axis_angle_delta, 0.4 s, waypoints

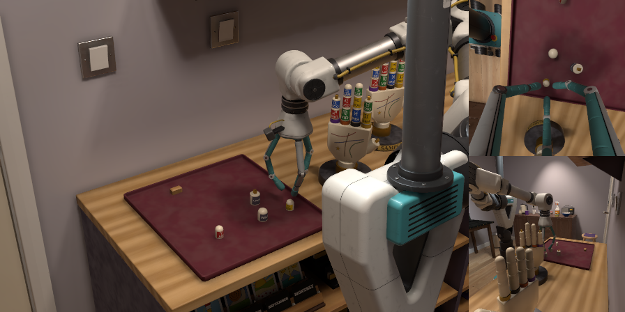R 502 -201 65, 0 1 -100, 93 -37 0, 29, tips 0 -21 199, 18 11 199, -18 11 199. Base. Camera -454 647 873, 71 -51 -49, -59 -81 -1

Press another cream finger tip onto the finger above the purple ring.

position: -0.2 0.3 -2.3; rotation: 0.00 0.00 -1.00 4.4; thumb: 0.0 0.0 0.0; index: 0.1 0.0 0.0; middle: 0.0 0.0 0.0
